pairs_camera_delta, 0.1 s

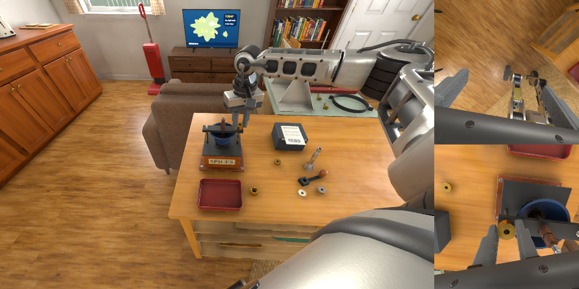R 79 -69 574, 0 70 72, -96 21 -21, 26. L -426 -5 176, 0 70 72, 89 -32 31, 110. Base. Head -27 46. Camera 549, 0 -70 -72

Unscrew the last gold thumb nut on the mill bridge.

R: position x=+0 y=+0 z=+0 rotation rx=+0.0 ry=-12.6 rz=-12.9 grip=-5 | L: position x=+0 y=+0 z=+0 | base forward=+0 left=+0 turn_left=+0.0
